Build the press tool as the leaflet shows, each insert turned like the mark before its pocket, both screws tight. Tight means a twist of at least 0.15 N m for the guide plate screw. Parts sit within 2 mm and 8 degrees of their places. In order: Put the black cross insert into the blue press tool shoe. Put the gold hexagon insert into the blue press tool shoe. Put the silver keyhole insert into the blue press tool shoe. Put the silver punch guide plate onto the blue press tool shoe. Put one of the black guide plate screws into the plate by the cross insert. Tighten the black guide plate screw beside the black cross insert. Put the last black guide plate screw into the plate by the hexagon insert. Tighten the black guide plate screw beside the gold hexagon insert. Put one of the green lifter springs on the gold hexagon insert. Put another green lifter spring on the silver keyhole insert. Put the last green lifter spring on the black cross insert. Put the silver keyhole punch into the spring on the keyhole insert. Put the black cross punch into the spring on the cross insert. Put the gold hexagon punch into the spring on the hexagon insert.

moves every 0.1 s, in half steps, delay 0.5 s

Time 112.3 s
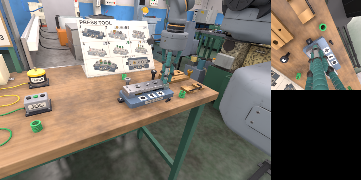C531 R539569391500600500571500430019e545439373

R500500500498380500500
R500500500500382500500
R498500498500382500500
R496502498500382500500
R498502498498380500500
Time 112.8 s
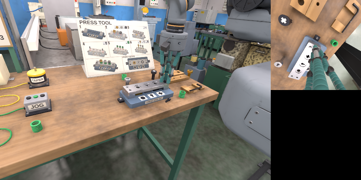C531 R539569391500600501589500545019e547438376

R500500500498380500500
R502498500500382500500
R500500500500380500500
R498500500500382500500
R500500502500380500500
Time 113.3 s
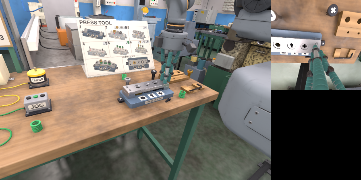C531 R539569391500600501510499599019e548438376

R500500500500382500500
R500500500500408500481
R500500500500456500500
hold
R500500500
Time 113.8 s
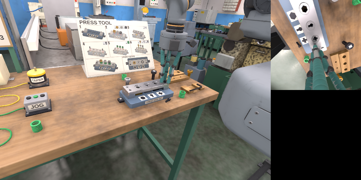C531 R539569391500600500414500552019e550439376

hold
hold
hold
hold
R500500500500550500500
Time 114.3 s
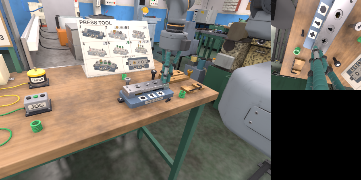C531 R539569391500600500401500489013e552439376

R500500500500600500500
R500500500498618500500
R500500500498618500500
R500500500500618500500
R500500500500618500500
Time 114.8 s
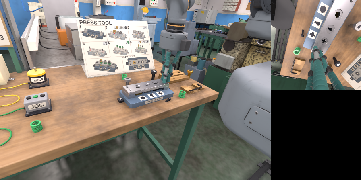C531 R539569391500600500400500490011e552439376

R500500500500620502500
R500500500500620500500
R500500500500618500500
R500500500498618500500
R500500500500618502500
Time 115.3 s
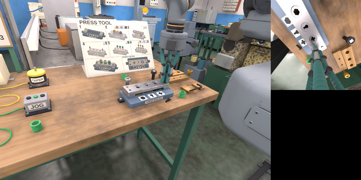C531 R539569391500600500441500581011e550439376

R500500500500620502500
R500500500500620500500
R500500500498620500500
R500500500500618500500
R500500500500618500500
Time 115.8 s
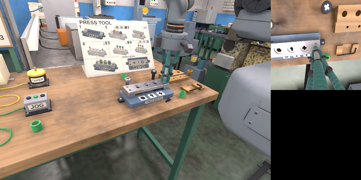C531 R539569391500600500556500583010e547438376

R500500500500620500500
R500500500500618500500
R500500500500620500500
R500500500500618500500
R500500500500618500500
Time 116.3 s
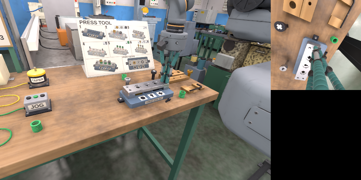C531 R539569391500600500599500484010e546439375

R500500500500618500500
R500500500500620500500
R500500500500618500500
R500500500500618500500
R500500500500612500500
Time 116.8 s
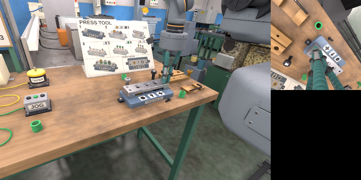C531 R539569391500600500539500408010e545439373

R500500500500568500500
R500500500500524500500
hold
hold
R500500500500500500510
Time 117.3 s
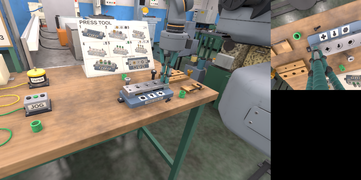C531 R539569391500600500426500433010e544440370

R500500500500500500508
hold
hold
R500500500500490500500
R500500500500450500500
